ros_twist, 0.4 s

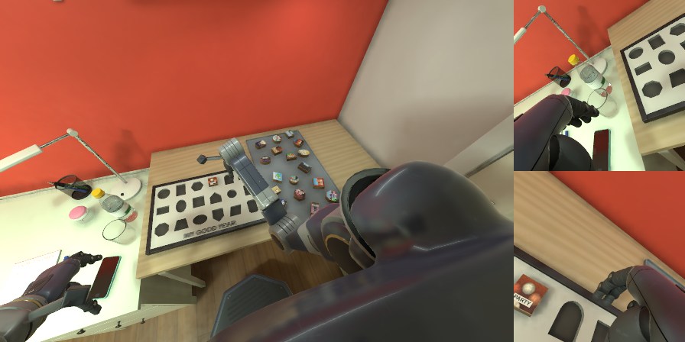R 559 -177 69, -8 3 -100, 95 -31 -9, 54, tips 15 12 125, 24 82 126, 6 81 125, -10 40 66, -22 39 60. L 329 273 187, 0 -1 -100, -100 0 0, 96, tips 15 12 123, 21 -106 124, 4 -106 125, -13 -107 122, -28 -104 102. Base. Head -31 52. Camera 97 -37 673, 53 -31 -79, -51 -86 0

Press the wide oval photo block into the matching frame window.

right_twist: {linear: {x: 0.021, y: -0.290, z: -0.004}, angular: {x: -0.06, y: -0.15, z: -0.23}}
right_gripper: {position: 0.054}
right_thumb: {thumb_x: 0.000, thumb_y: 0.000, thumb_z: 0.000}
right_index: {index_x: 0.000, index_y: 0.000, index_z: 0.000}
right_middle: {middle_x: 0.000, middle_y: 0.000, middle_z: 0.000}
right_ring: {ring_x: 0.000, ring_y: 0.000, ring_z: 0.000}
right_little: {little_x: 0.000, little_y: 0.000, little_z: 0.000}
left_twist: {linear: {x: 0.001, y: -0.001, z: 0.000}, angular: {x: 0.00, y: 0.00, z: 0.00}}
left_gripper: {position: 0.096}
left_thumb: {thumb_x: 0.000, thumb_y: 0.000, thumb_z: 0.000}
left_index: {index_x: 0.000, index_y: 0.000, index_z: 0.000}
left_middle: {middle_x: 0.000, middle_y: 0.000, middle_z: 0.000}
left_ring: {ring_x: 0.000, ring_y: 0.000, ring_z: 0.000}
left_little: {little_x: 0.000, little_y: 0.000, little_z: 0.000}
cmd_vel: {linear: {x: 0.000, y: 0.000}, angular: {z: 0.000}}
head: {pan: 0.00, tilt: 0.00}
